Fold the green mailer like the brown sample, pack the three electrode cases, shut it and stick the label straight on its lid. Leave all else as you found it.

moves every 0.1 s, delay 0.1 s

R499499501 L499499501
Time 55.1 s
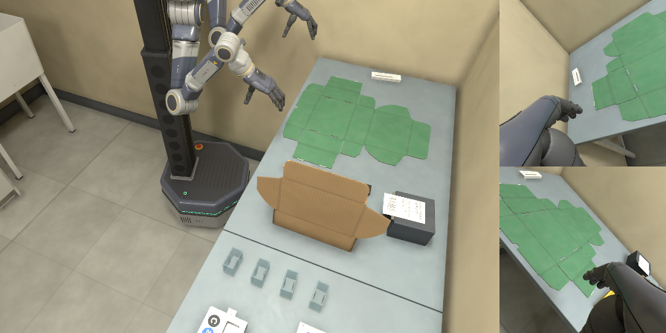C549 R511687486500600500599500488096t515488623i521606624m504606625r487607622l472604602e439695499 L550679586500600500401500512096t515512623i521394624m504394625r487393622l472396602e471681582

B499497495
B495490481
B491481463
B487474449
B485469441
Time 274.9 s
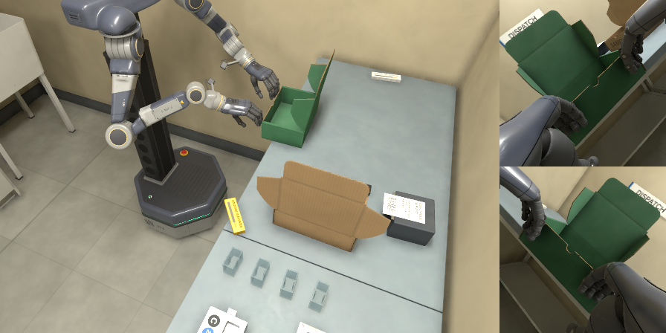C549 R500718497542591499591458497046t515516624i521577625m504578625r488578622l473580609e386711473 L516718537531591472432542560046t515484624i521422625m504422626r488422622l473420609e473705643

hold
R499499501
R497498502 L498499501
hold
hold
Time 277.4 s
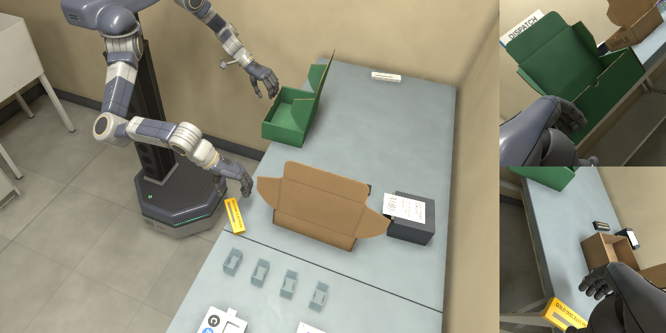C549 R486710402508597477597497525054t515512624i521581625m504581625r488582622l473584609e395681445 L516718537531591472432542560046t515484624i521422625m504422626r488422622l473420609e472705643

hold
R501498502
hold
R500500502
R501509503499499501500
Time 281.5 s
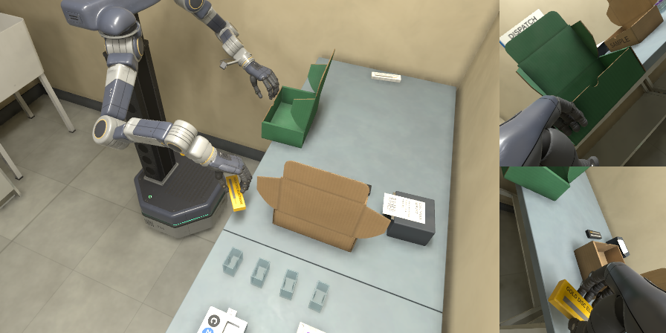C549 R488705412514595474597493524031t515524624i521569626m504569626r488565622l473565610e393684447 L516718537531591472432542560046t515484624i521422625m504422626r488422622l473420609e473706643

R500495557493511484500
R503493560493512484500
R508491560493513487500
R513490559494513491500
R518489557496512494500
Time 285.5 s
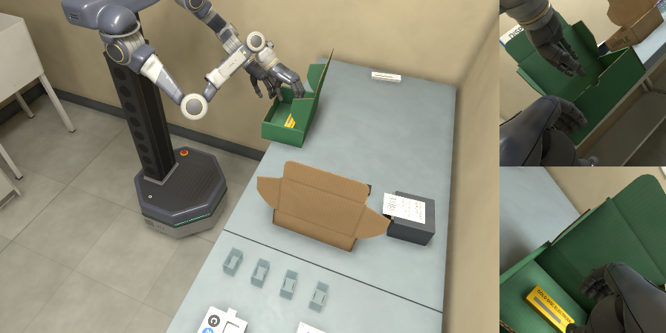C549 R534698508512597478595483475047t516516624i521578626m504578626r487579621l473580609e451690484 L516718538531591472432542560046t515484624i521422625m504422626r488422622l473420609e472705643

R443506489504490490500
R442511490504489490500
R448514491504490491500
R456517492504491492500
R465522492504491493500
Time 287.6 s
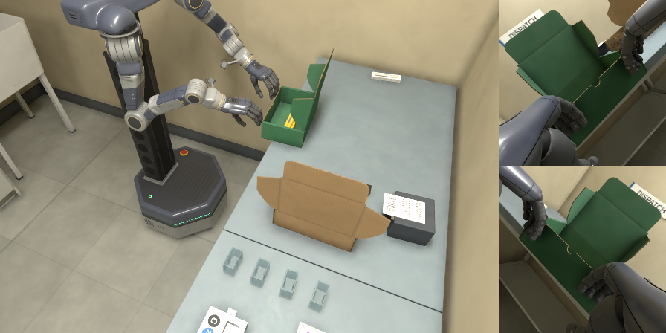C549 R502718497542591498591458498047t516516624i521578626m504578626r487578621l473580610e392723508 L518717537531591472432542560046t515484624i521422625m504422626r488422622l473420609e474705642

R511500494501499500500m500499499e505496467 L509500493t500499500m500501500
R514499491500497499500 L510500492499497499500i500501500
R519499487500495497500i500499500r500499500l500499500 L513499490499494498500t500500501i499500500r500501500l500501500
R526499484500495496500t500505500i500497500m500499500 L517499487498493497500t500495500i500502500m500502500
R532499482500495496500t500510499i500494499m500497500r500498500l500498500 L522499485497493496500t501490499i500505500m500503499r500502500l500502500
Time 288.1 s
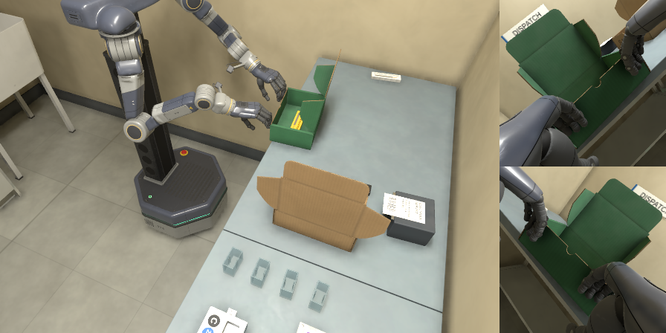C549 R512718491544590501590456504045t516517624i521576626m504577625r487577621l473579610e398719488 L526717531536590473428545554044t515482625i521423625m504423626r488423622l473421609e476707634

R536499484500496495500t501518497i500490498m500495499r500499500 L529500486497494496500t501484497i500508499m500505499e511499483
R538499487500499494500i500491498m500494499r500499500l500498500 L534500487497497496500t500501500i500499500m501500500r500502500l500502500e515494487
R538498491500502493500t499493501i500503501m500500501r500499500 L539498490496500495500t499507501i500498500m500500501e516491492
R536498495500505494500t499488502i500506501r500499500l500498500 L541498492496502495500t499508502i500498501r500501500l500502500e517488497
R532499498500508494500t499489502m500502501r500499500 L541499494497505495500m500501500r500501500l500501500
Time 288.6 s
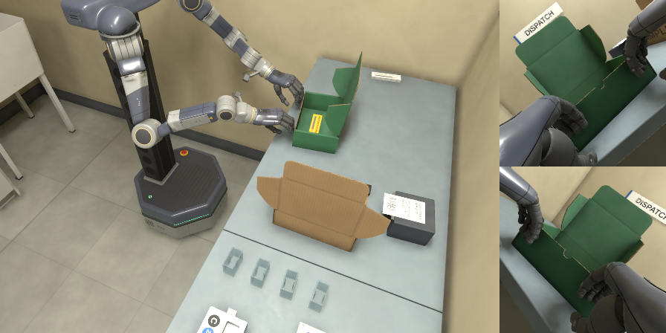C549 R532717485552585502585448505029t516527623i521570625m504572625r487575621l473577610e408713477 L544717525543585470429552548038t515478624i521426625m504426625r488426621l473423609e483706628

R527499501500509494500t500497501i500501500r500499500 L539499495497507496500i500499500l500501500
R521500503500509496500 L533498497497508497500i500501500
R513499503499507498500t500496500i500504500m500504500r500504500l499504500 L523497499498507498500t500503500i500498500m500497500r500496500l500497500
R496491503500503503500 L505490507502505502500t500504500i500497500m500496500r500495500l500496500
R480484503501500509500 L487483515506503507500e521463520
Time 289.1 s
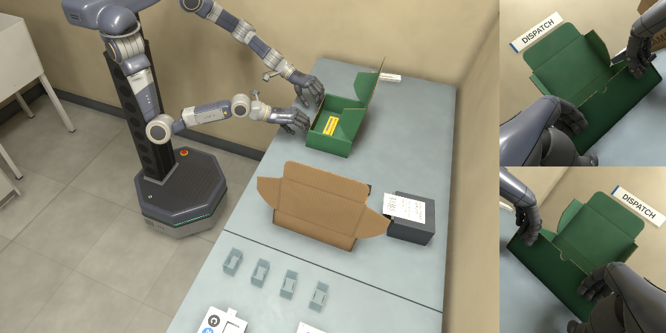C549 R544717485556582495582443493042t515519625i521575625m504575626r487576621l473578610e419713482 L561716524543582462438557554041t515481625i521425626m504425625r488425621l473423609e492696629

R472480503501498512500 L479481519508502509500e520458521
R471480502501496513500t500498500i500501500m500501500r500502500l500501500 L476483519509500509500t500502500i500499500m500499500l500499500
R472477490501487512500e504487480 L469489520508490510500
R473474478501478511500t500498500i500502500m500502500r500502500l500502500e503480471 L462498522506478510500i500499500m500499500r500499500l500498500e497511494
R471476475500473511500e502473465 L459509521505472509500i500499500m500499500l500499500e494521484
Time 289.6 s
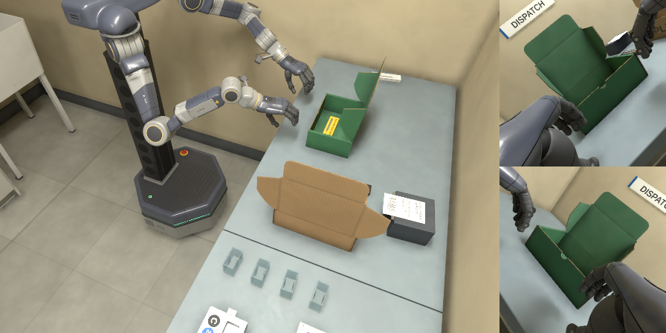C549 R529705483538593502593462505048t515515624i521578625m504578626r487579621l472581610e420709475 L547709535529593477425538555047t515484625i521422625m504422625r488422621l473420609e499681638

R468483476499472510500t500498500i500503500m500502500r500502500l500502500 L460518519504470509500t500502500i500498500m500498500r500498500l500498500e493525476
R463501479498472509500 L463525519502470509500l500499500e491526474
R458519483497472509500t500498500m500502500r500502500l500502500 L466530521501470508500r500498500l500499500e488527476
R457528484496472508500 L472533525501470508500i500499500m500499500e484527481
R458532483495472508500 L480535528500470508500t501501500i500499500m500499500l500499500e481525488
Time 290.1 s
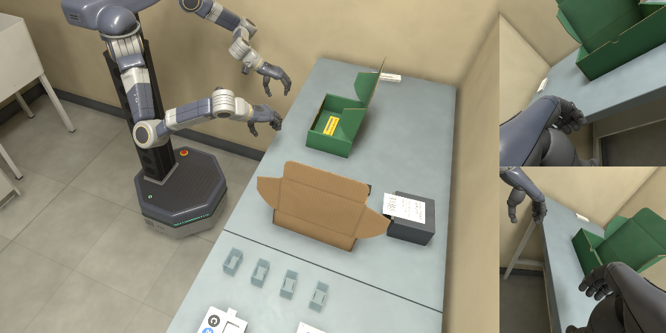C549 R509706471516598511582480553053t515513624i521581625m504581626r487581621l472584610e417699461 L527722546521598494403521506051t514486625i521420625m504420625r488419621l472418609e494694628

R459535483494472507500 L493533534500469507500i500499500m500499500e479521496
R460536483494472506500 L505527540500469506500t500501500i500499500m500499500r500499500l500499500e480517502
R462538484494472505500 L515517544499470505500e486511505
R466536486493474504500 L522508545499470505500e493505505
R479522492495484502500 L526499544499470504500e499500501
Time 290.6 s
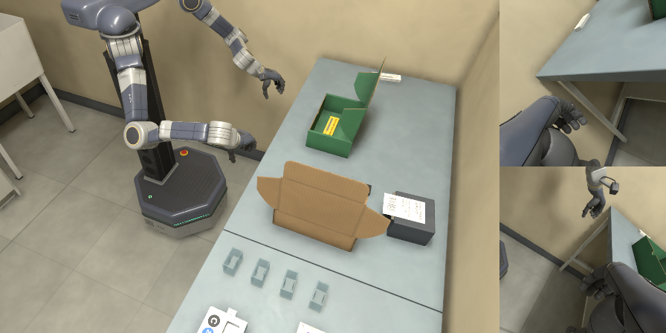C549 R487726461502600504544496590054t515513624i521581625m504581626r487582621l472584610e410698458 L528736567510599501414509451053t515487625i521419625m504419625r488418621l472417609e484705627

L527494541499471503500e504497499
R499500501 L521493532499477502500e509493500
L515494521499484502500e527471512
L513494519500487501500e533460517
L512494521501487501500e523468512
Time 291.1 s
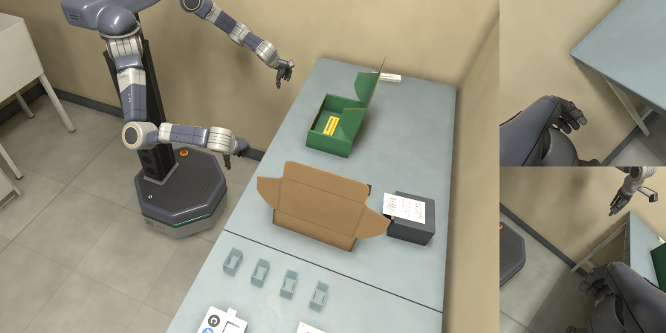C549 R484730459500600501536499593054t515513624i521581625m504581626r487582621l472584610e409698458 L539733585504600502443504418053t515487625i521419625m504419625r488418621l472416609e489699631

L515494524500483502500e517473508
L522493532499477502500e516472507
L522494531499478502500e513477505
L511496516499488501500e507488501
L502498504500497500500
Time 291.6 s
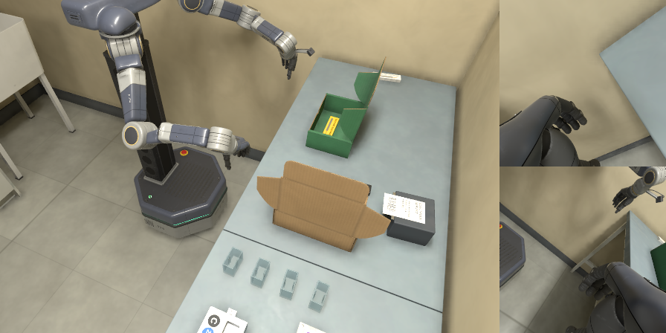C549 R484730459500600501536499593054t515513624i521581625m504581626r487582621l472584610e409698458 L548730599500600502474502403053t515487625i521419625m504419625r488418621l472416609e498684637

hold
hold
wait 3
R500500501
hold
hold
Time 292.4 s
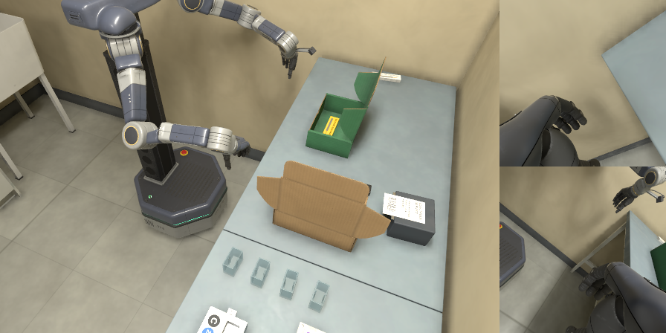C549 R484730459500600501536499593054t515513624i521581625m504581626r487582621l472584610e409698458 L548730599500600502475502403053t515487625i521419625m504419625r488418621l472416609e499683637

R499499500
R499496500e502496500 L499497500e500497499
R499491501e502491500 L499491500e500492499
R499485501e502485500 L499485501e500485499
R499479501e502480500 L499479501e501480499
R499475501e503477499 L499474501e501478499
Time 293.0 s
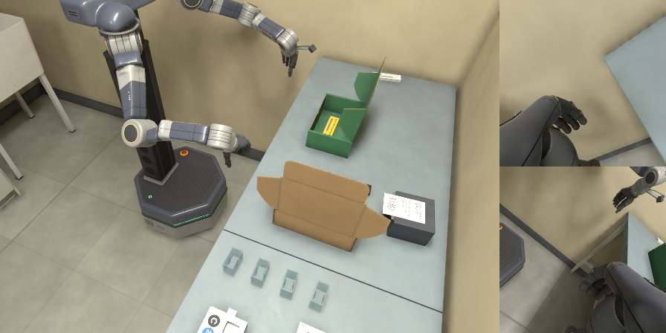C549 R484726459500600501536499593054t515513624i521581625m504581626r487582621l472584610e409695458 L548726599500600502475502403053t515487625i521419625m504419625r488418621l472416609e499679637

R499474500e503477498 L499474500e501478499
R499477500e502478499 L499478500e501479499
R499478501e502478499 L499478500e501479499
R499479501e502478499 L499478501e501479499
R499479500e502479499 L499479501e501479499
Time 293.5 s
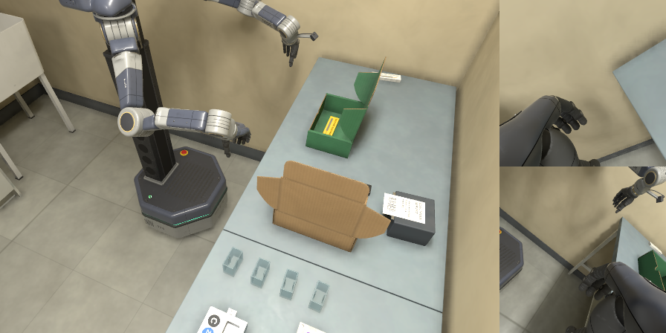C549 R484713459500600501536499593054t515513624i521581625m504581626r487582621l472584610e409682458 L548713599500600502475502403053t515487625i521419625m504419625r488418621l472416609e499667637

R499481500e502480500 L499482501e500481499
R499480501e502479500 L499480500e500480498
R499479501e502478499 L499478500e501479499
R499480501e502479499 L499480501e501480499
R499481500e502480500 L499481501e501481499
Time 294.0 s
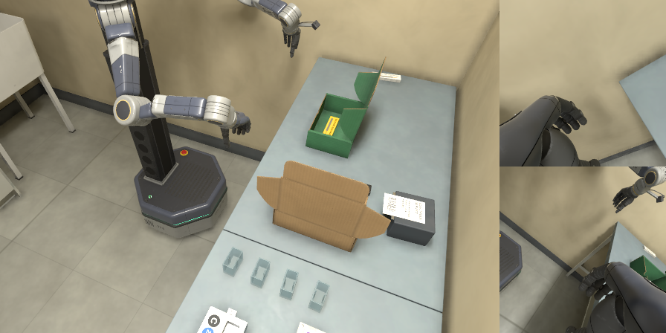C549 R484701459500600501536499593054t515513624i521581625m504581626r487582621l472584610e409671458 L548702599500600502475502403053t515487625i521419625m504419625r488418621l472416609e499656637

R499480500e502480500 L499481501e501480499
R499482501e502480500 L499482500e501481498
R499486501e501481501 L499486500e500482498
R498492501e501487501 L499492500e500489498
hold
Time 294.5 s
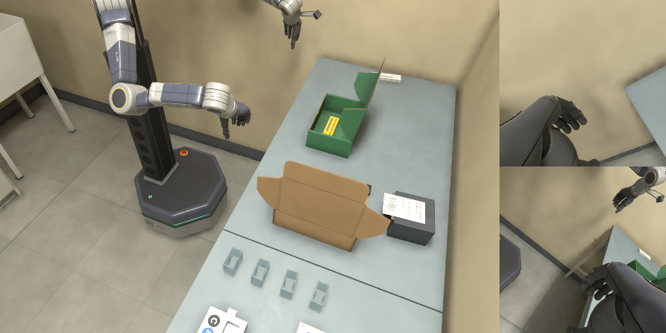C549 R484692459500600501536499593054t515513624i521581625m504581626r487582621l472584610e409661458 L548692599500600502475502403053t515487625i521419625m504419625r488418621l472416609e499645637

hold
R500499500
hold
hold
hold
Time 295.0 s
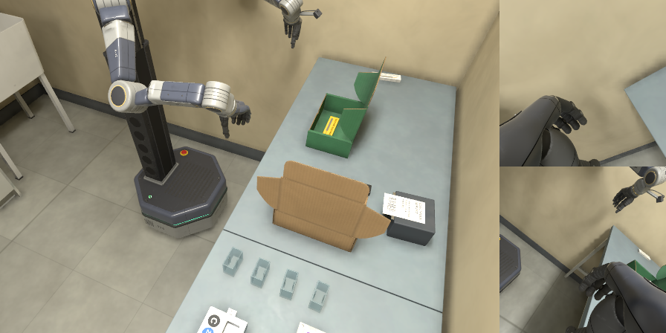C549 R484691459500600501536499593054t515513624i521581625m504581626r487582621l472584610e409660458 L548692599500600502475502403053t515487625i521419625m504419625r488418621l472416609e498644637

L501498498499501499500
L505496493498501498500e501504493
L508493488497502497500e500509488
L510491485497503496500e499511485
L512490483496503495500e498512482
L513490482495503495500e497515479
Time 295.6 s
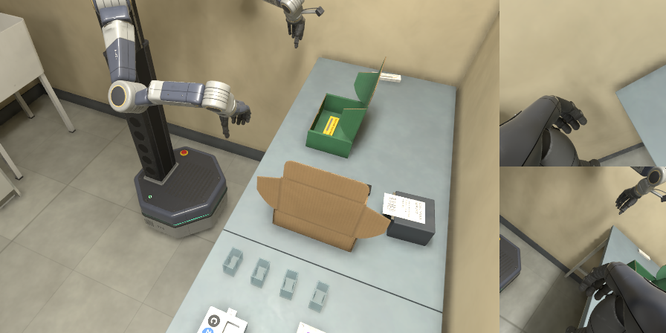C549 R484691459500600501536499593054t515513624i521581625m504581626r487582621l472584610e409660458 L552689594504600498472499404053t515487625i521419625m504419625r488418621l472416609e498648633

L513491484496502495500e495517477
L512492487497501495500e493518475
L511495491497500496500e491518474
L508499496e489518475
L504503501500499499500e487518475
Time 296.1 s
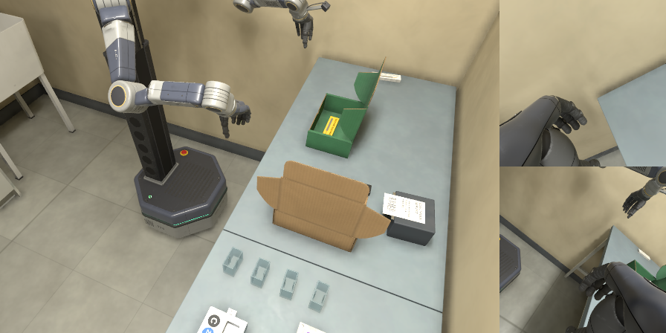C549 R484691459500600501536499593054t515513624i521581625m504581626r487582621l472584610e409660458 L561685586512599491469495405053t515487625i521419625m504419625r488418621l472416609e495657620

L501508506501498500500e485517476
L498511509503498502500e485515478
L494514512504498504500e485514480
L492516513504498505500e485512482
L491516514504498505500e487510485
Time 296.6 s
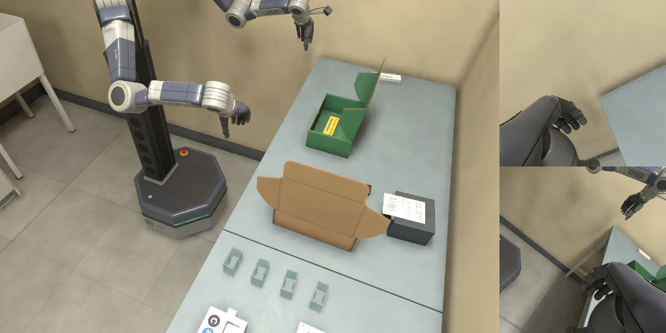C549 R484691459500600501536499593054t515513624i521581625m504581626r487582621l472584610e409660458 L560691590508600495472497404053t515487625i521419625m504419625r488418621l472416609e486668605

L490514513504498504500e488508488
L491512511504499504500e491506491
L493509509503499503500e494503494
L495505506502499502500e497502496
hold
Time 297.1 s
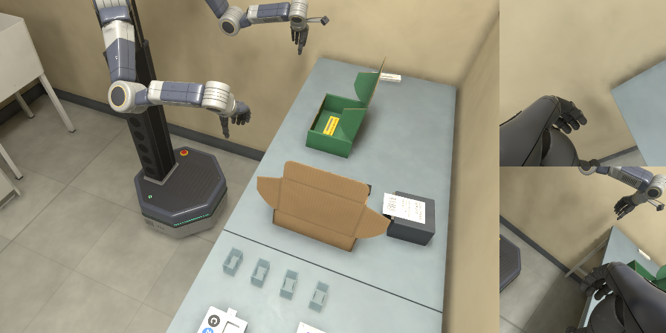C549 R484691459500600501536499593054t515513624i521581625m504581626r487582621l472584610e409660458 L556698596500600501475501403053t515487625i521419625m504419625r488418621l472416609e481671602

L499500501
hold
hold
hold
B503500500
B509501500
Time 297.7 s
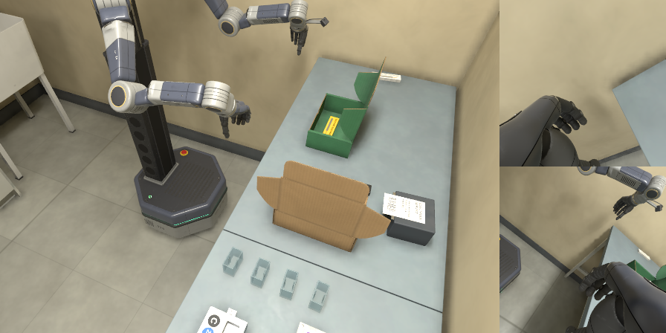C549 R484691459500600501536499593054t515513624i521581625m504581626r487582621l472584610e410660458 L555698596500600502475502403053t515487625i521419625m504419625r488418621l472416609e481671601

B516502500
B523502500
B529503500
B535504500
B540504500
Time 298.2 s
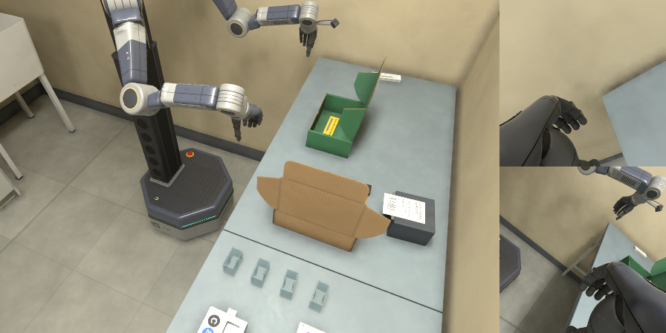C549 R496691456500600501536499593054t515513624i521581625m504581626r487582621l472584610e419660455 L567698592500600502475502403053t515487625i521419625m504419625r488418621l472416609e491671598

B545504500
B548505500
B550505499
B552505499
B554505500
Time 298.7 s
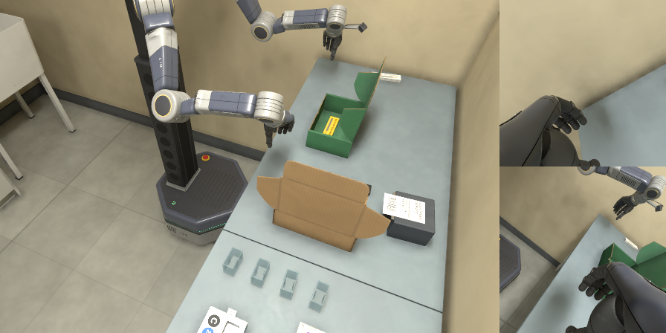C549 R521691447500600501536499593054t515513624i521581625m504581626r487582621l472584610e443660447 L592698584500600502475502403053t515487625i521419625m504419625r488418621l472416609e515671590

B553506500
B552506500
B550505500
B547504500
B543504500
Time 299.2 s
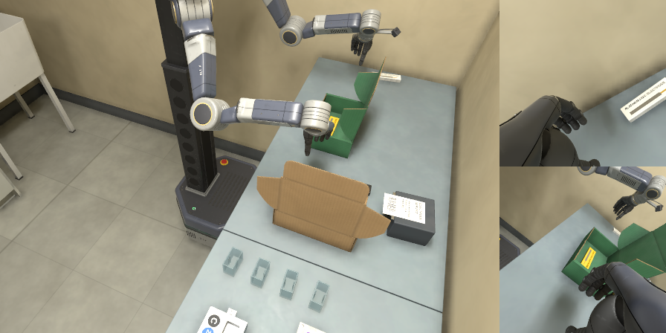C549 R549691438500600501536499593054t515513624i521581625m504581626r487582621l472584610e471660438 L620698575499600502475502403053t515487625i521419625m504419625r488418621l472416609e543671581

B538504500
B533504500
B527503500
B521502500
B514501500
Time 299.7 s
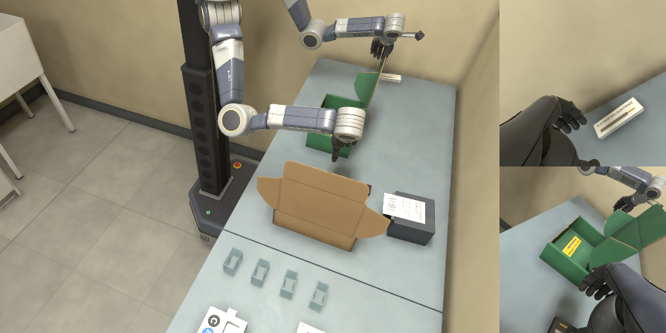C549 R567691433500600501536499593054t515513624i521581625m504581626r487582621l472584610e490660432 L638698569499600502475502403053t515487625i521419625m504419625r488418621l472416609e562671575

B507501500
hold
hold
hold
hold
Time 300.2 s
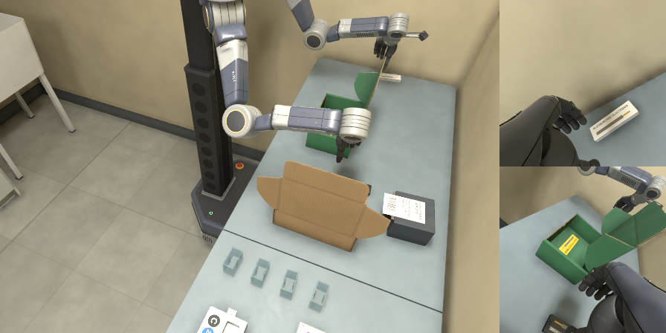C549 R568691432500600501536499593054t515513624i521581625m504581626r487582621l472584610e494660431 L640698569500600502475502403053t515487625i521419625m504419625r488418621l472416609e566671574

hold
R511504495 L516503513
R520509491 L529508525
R525519489 L530525525500499499500
R525529490500499500500 L523539520
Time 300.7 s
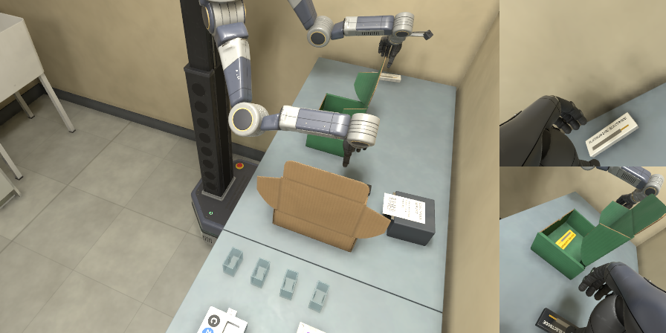C549 R575695429500600501536499593054t515513624i521581625m504581626r487582621l472584610e498658430 L649701575500600502475502403053t515487625i521419625m504419625r488418621l472416609e569669575

R518537492 L511528511
R510538495500500499500 L502509504
R503524498
hold
R498499500
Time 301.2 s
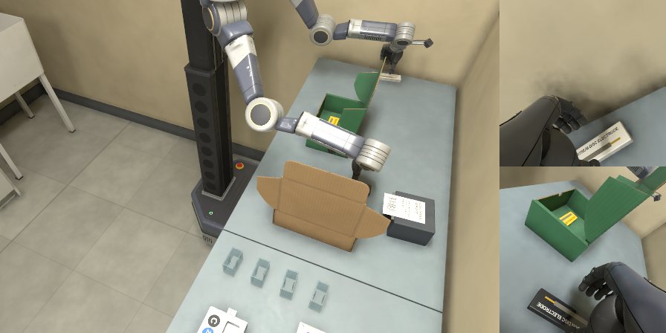C549 R583711426500600502535498593054t515513624i521581625m504581626r487582621l472584610e509655432 L653711579500600502476502403053t515487625i521419625m504419625r488418621l472416609e571668576

hold
R499501501 L499502500
R499511500500501500500 L499512500500501500500
R498522500500503500500 L499522501
R498523500 L499523501500501500500
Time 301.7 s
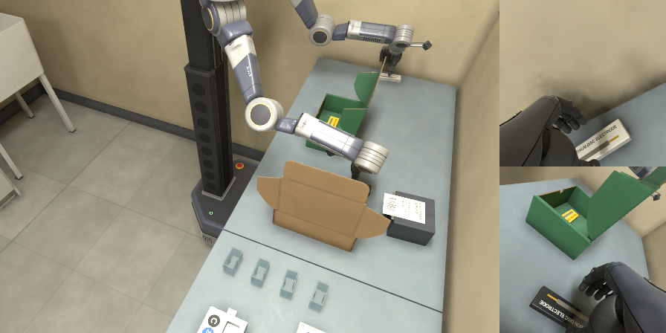C549 R582715425500600502537498593054t515513624i521581625m504581626r487582621l472584610e509656433 L653715579500600502475502403053t515487625i521419625m504419625r488418621l472416609e570668576

R499519501 L499519501
R499514501 L499513501
R499509501 L499509501
R499504501
L498501500
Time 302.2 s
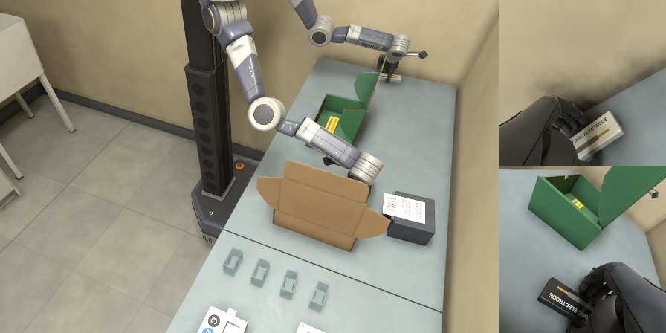C549 R582723425500600502538498593054t515513624i521581625m504581626r487582621l472584610e511657435 L653723579500600502474502403053t514487625i521419625m504419625r488418621l472416609e570668575

Lt500501499
Rt500505500i500496500m500495500r500496500l500497500 Lt500496499i500504500m500504500r500504500l500503500
Rt500512500i500488500m500488500r500488500l500489500 Lt500488500i500512500m500512500r500512500l500511500
Rt500512500i500488500m500487500r500488500 Li500512500m500512500r500512500l500511500
Rt500511500i500489500m500488500r500488500l500490500 Lt500489500i500512500m500512500r500512500l500510500
Rt500509500i500496501m500494500r500495500l500496500 Lt500490500i500506500m500505500r500505500l500504500
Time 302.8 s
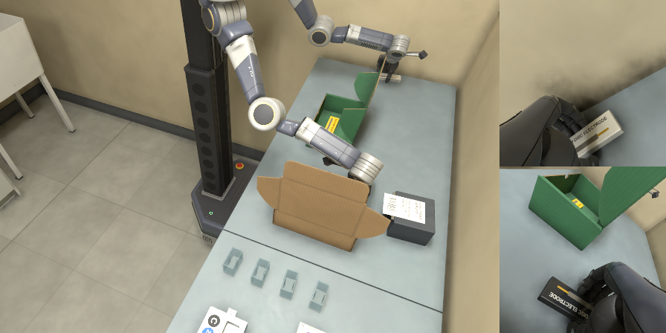C549 R582723425500600501538499593036t515520625i521571625m504571626r487572621l472575610e511657435 L653723579500600502474502403037t515480625i521429626m504429626r488428621l472426610e570668575

Rt501504499i500499500m500498499r500495500l500493500 Lt500495499i500502499m500501499r500505500l500506500
Rt501515496i500495498m500497498r500498500 Lt501485496i500506498m500502498r500501500
Rt502524493i499490497m500494497r500497499 Lt502475493i499511497m500505498r500503499
R499499501t502527492i499489496r501496499 L499500501t502472492i499512497m500506498r500504499
R499496502t501527492i499486496m501491497l500498500 L499497502t502473492i499515496m500508498r500504499l500502500
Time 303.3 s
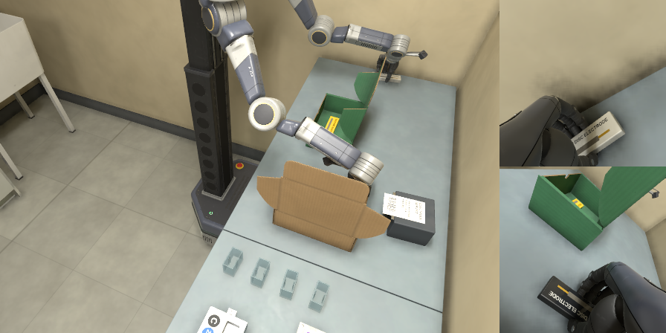C549 R582723425500600501538498593031t516522624i521568625m504568626r487568622l472566610e511657435 L653723579500600502474502403031t515478624i521432625m504432625r488432622l472434610e570668575

R499491502 L499492502
R499483501e497495494 L499484501t501474492
R498478501t500525492 L499478500
R498473500 L499473500
R499473501 L499472501
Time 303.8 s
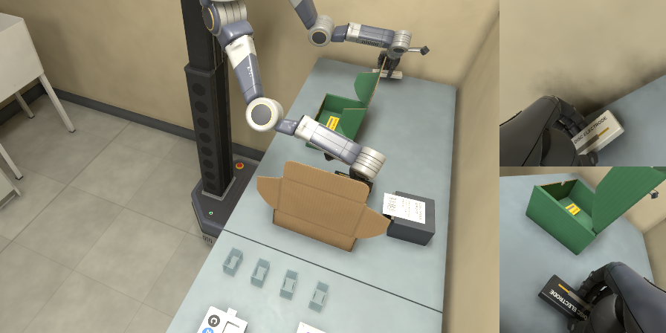C549 R582717425501600501538498593030t516523624i520568625m504568625r488567622l472564610e508656433 L653717579500600502474502403030t516477624i520431626m503432625r487433622l472436610e570668576

R499482501 L499482501
L500494501
Lt499474492
hold
R498495502 L497497500500502500500
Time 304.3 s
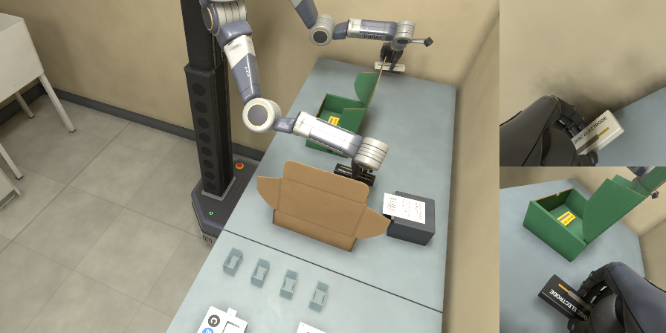C549 R582710425500600502538498592030t516523624i520568625m504568626r488567622l472564610e507656432 L653710579500600502474502403030t516477624i520431626m503432625r487433622l472436610e571668576

R494478513500501499500t499525492 L490486496500511500500
R489461524500503498500 L481475493500520500500
R485457530501508494500 L475478491500524500500
R484460531501514490500e466524514 L474487490500525500500
R486460532501518488500 L474493488499526500500
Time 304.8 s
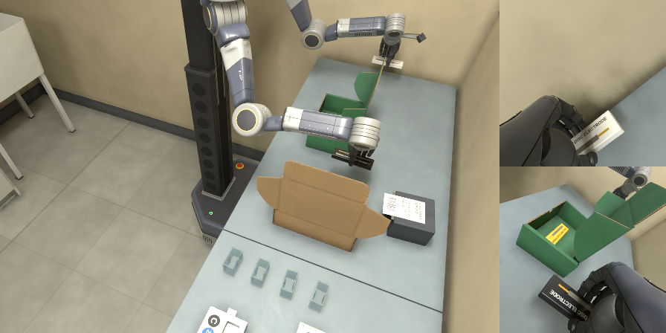C549 R579696434505600502543496590030t516523624i520568625m504568626r488567622l472564610e498661433 L647702576501600502451502413030t515477624i520432626m503432625r487433622l472436610e562674579

R488458535500520487500 L473494486499529500500
R489455536499521488500 L471495486500530500500
R491453537499521489500 L470495487500530500500
R495452536498522491500t498525493 L470495487500530500500
R499451535497522493500 L470495486500530500500t499474492r501505499
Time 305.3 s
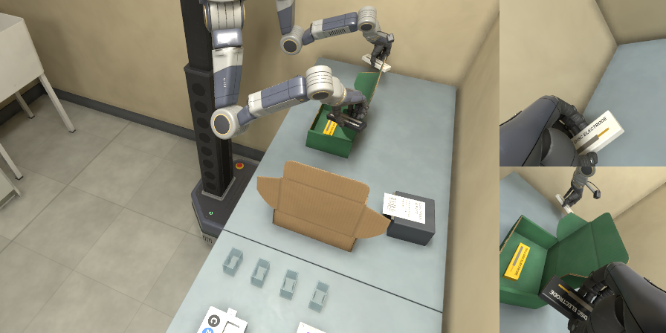C549 R572672452528596495572483567030t516523624i520568625m504568626r488567622l472564610e484675447 L631699568502600501412502452030t515477624i520432626m503432625r487433622l472436610e542682583

R505460538498521495500 L470496486500530500500
R512473542499520497500 L470496486500530500500
R515496543500520499500e532496501 L470495486500530501500
R511524540501521500500e513510522 L470495487500530501500
R506542535502521501500e495520535 L466495486500527500500
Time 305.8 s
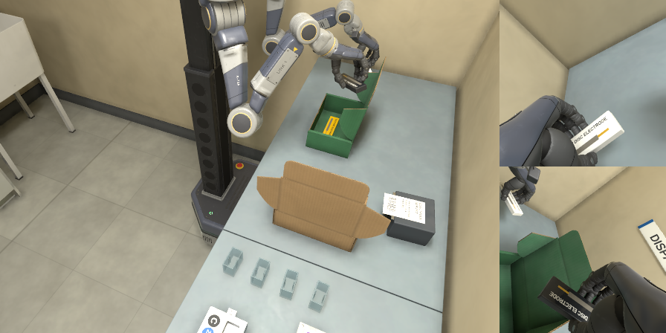C549 R576656473530593479591479535031t514522624i520568625m504568625r488568622l472564610e497672447 L615696559502600500400502508030t515477624i520432626m503432625r488433622l472436610e524685583

R503548529504520503500 L461494483499521500500
R502551524506519504500 L469495486500513500500
R501554520507519505500 L486497493t498475492m501508497r500505498
R502555516509519505500 L497499498500501501500
R502555513511519505500
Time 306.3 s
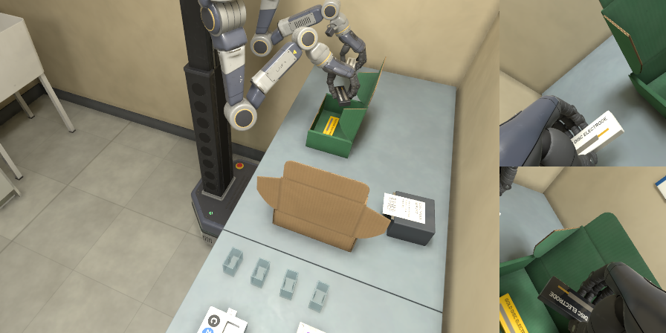C549 R577683489514597479599485496031t514522624i520568625m504568625r488568622l472564610e491682466 L600694552502600500408502540030t515477624i520432626m503432625r487433622l472436610e513684582

R501556509513519504500
R499556506514520503500 L499500501
R498546502511515502500
R499529501
R499516499t500526493i501488497m500492498r500495498
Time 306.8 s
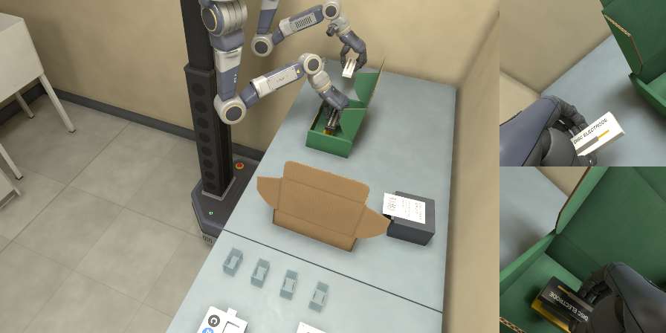C549 R578713494502600499592498461031t514522624i520568625m504568625r488568622l472564610e482684477 L600694552501600499408502540030t514478624i520432625m504432625r487433622l472436610e514684582

R499509500500500500500t500525493
R499504500t500512498i500494499m500496499r500498499
R499501500t500499500i499500500m500500499r500500501
Rt500499500i499502500m500502500r500502500l500502500 Lt500474493i500514496r501504499
Rt500498500i499503500m500503500r500503500l500504500
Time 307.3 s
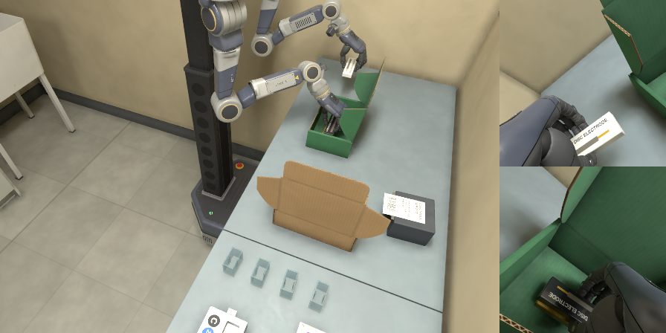C549 R578718494502600500592498460032t514521625i521568625m504568626r487568622l472564610e479685480 L600694552501600499408502540030t514478624i520432625m504432625r487433622l472436610e514684582

Rt500497500i499504500m500504500r500504500l500505500
Rt500493500i500508500m500509500r500510500l500512500
Rt500495500l500513500
Rt500498500
Rr500501500 Lt501473492i500514496m500507498
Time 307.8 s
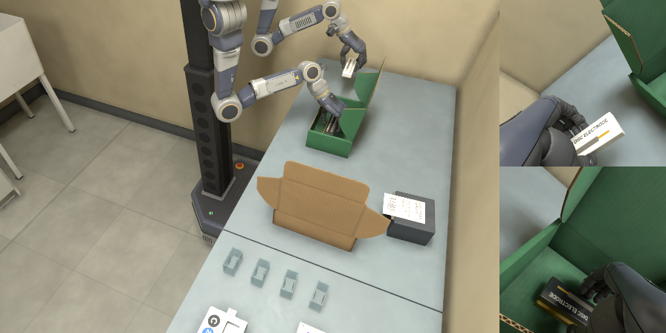C549 R578719494502600500592498460047t514515625i521576625m504577626r487578622l472577610e479685480 L600694552501600499408502540030t514478624i521433625m504432625r488432622l472436610e514684582

Rt501501500
R499495500
R499488500
R498473500500500501500e516498480
R497455500500500502500e528495469
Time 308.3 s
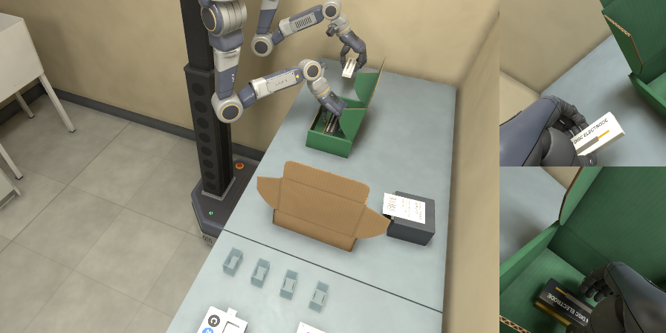C549 R578715494501600500592499460048t515515624i521578625m504579626r487579622l472581610e483684476 L600694552501600499408502540030t514478624i521433626m504432625r488432622l472436610e514684582

R490447496502500503500e529493472 L492491494500500494500
R479449493503499505500 L480478485500500486500
R468459485502494504500 L473469476500499480500e455489505
R463472476501488499500 L473467469500498477500e458486510
R467483471501486495500 L477472466499498480500
